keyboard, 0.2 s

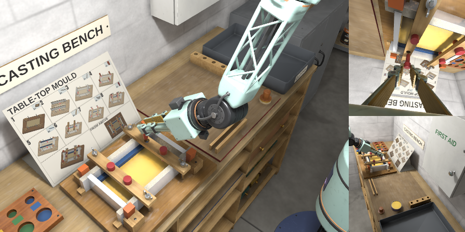R -93 806 784, -66 62 43, -55 0 -83, 24. Camera 996, 0 70 72, 100 0 0

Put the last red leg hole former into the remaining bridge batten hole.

> f2 s1 x6
